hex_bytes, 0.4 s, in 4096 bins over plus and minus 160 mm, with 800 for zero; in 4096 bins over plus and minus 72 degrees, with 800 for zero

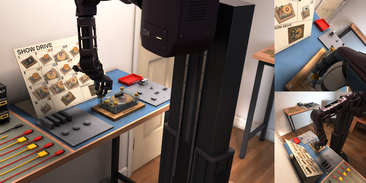R -118 678 1440, 0 100 0, 54 0 84, 11, tips 12 24 105, 21 47 107, 6 49 106, -9 34 55, -18 33 50. Base. Camera 754, 2 41 91, 100 -6 0

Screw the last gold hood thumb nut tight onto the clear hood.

7F88008037F8806BA3FFF8008277F28047ED7F88047F27EF8017FF7D38038027E5800800800
